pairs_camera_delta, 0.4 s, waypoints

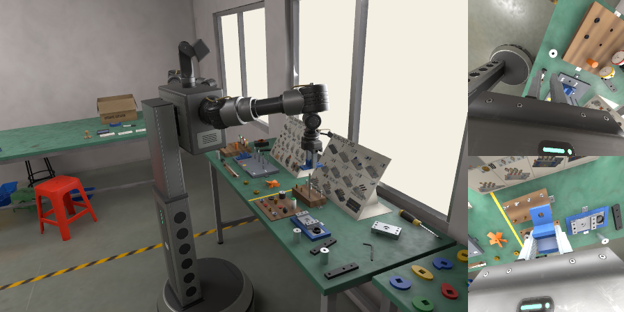R 354 36 1477, 8 93 36, 28 32 -90, 34. L -136 -174 2116, 7 93 36, 85 -24 46, 18. Base. Camera 810, -7 -93 -36

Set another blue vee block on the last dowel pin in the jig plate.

R: position x=-76 y=-46 z=+130 rotation rx=+0.2 ry=-1.3 rz=-0.1 grip=-34 | L: position x=+0 y=+0 z=+0 | base forward=+0 left=+0 turn_left=+0.0
